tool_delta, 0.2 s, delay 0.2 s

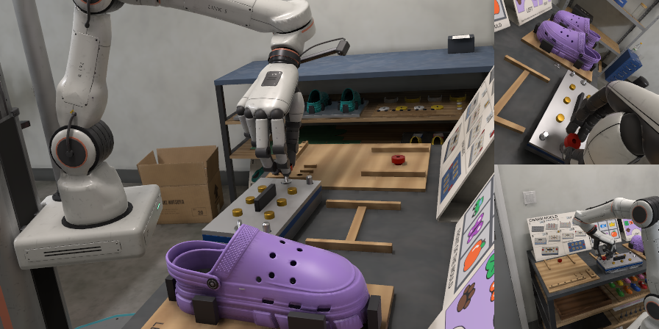R 37 338 1007, 0 100 0, -50 0 -87, 19, tips 22 48 176, 34 89 178, 9 87 177, -15 61 79, -31 59 72. Base. Camera 1224, -4 31 95, 99 11 0

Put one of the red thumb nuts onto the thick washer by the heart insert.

R499497503498500500485t500513496i498492498m500493498r500500500l501499500 B500500500
